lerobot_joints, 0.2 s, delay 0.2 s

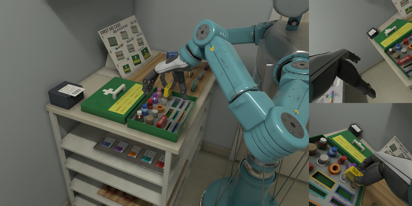R joints 82 16 -81 108 38 -103 93, 493 -24 124, 1 0 -100, 98 -18 1, 15, tips 14 32 125, 21 62 125, 3 63 125. L joints 88 74 -51 127 77 -92 48, 441 321 293, 0 0 -100, -100 0 0, 96, tips 15 12 123, 21 -106 124, 4 -106 125. Torso joints 294. Base. Camera 323 956 680, 20 -81 -55, -96 -26 4
{"right_j1.pos": 81.6, "right_j2.pos": 16.0, "right_j3.pos": -81.5, "right_j4.pos": 107.9, "right_j5.pos": 38.1, "right_j6.pos": -102.7, "right_j7.pos": 93.1, "right_grip.pos": 16, "right_thumb_x.pos": 14.0, "right_thumb_y.pos": 32.1, "right_thumb_z.pos": 125.2, "right_index_x.pos": 21.5, "right_index_y.pos": 62.2, "right_index_z.pos": 125.3, "right_middle_x.pos": 3.4, "right_middle_y.pos": 62.6, "right_middle_z.pos": 124.8, "left_j1.pos": 88.2, "left_j2.pos": 74.5, "left_j3.pos": -51.1, "left_j4.pos": 127.1, "left_j5.pos": 77.1, "left_j6.pos": -91.6, "left_j7.pos": 48.4, "left_grip.pos": 100, "left_thumb_x.pos": 15.2, "left_thumb_y.pos": 12.0, "left_thumb_z.pos": 123.1, "left_index_x.pos": 21.2, "left_index_y.pos": -105.7, "left_index_z.pos": 124.2, "left_middle_x.pos": 4.1, "left_middle_y.pos": -106.2, "left_middle_z.pos": 125.3, "t1.pos": 293.9, "forward.pos": 0.0, "left.pos": 0.0, "turn_left.pos": 0.0}

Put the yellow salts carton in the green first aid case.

{"right_j1.pos": 78.9, "right_j2.pos": 4.3, "right_j3.pos": -85.9, "right_j4.pos": 99.6, "right_j5.pos": 33.8, "right_j6.pos": -101.6, "right_j7.pos": 96.7, "right_grip.pos": 1, "right_thumb_x.pos": 14.1, "right_thumb_y.pos": 43.0, "right_thumb_z.pos": 122.2, "right_index_x.pos": 21.1, "right_index_y.pos": 56.3, "right_index_z.pos": 123.6, "right_middle_x.pos": 3.9, "right_middle_y.pos": 58.3, "right_middle_z.pos": 123.5, "left_j1.pos": 88.2, "left_j2.pos": 74.4, "left_j3.pos": -51.1, "left_j4.pos": 127.1, "left_j5.pos": 77.1, "left_j6.pos": -91.6, "left_j7.pos": 48.4, "left_grip.pos": 100, "left_thumb_x.pos": 15.2, "left_thumb_y.pos": 12.0, "left_thumb_z.pos": 123.1, "left_index_x.pos": 21.2, "left_index_y.pos": -105.7, "left_index_z.pos": 124.2, "left_middle_x.pos": 4.1, "left_middle_y.pos": -106.2, "left_middle_z.pos": 125.3, "t1.pos": 294.0, "forward.pos": 0.0, "left.pos": 0.0, "turn_left.pos": 0.0}
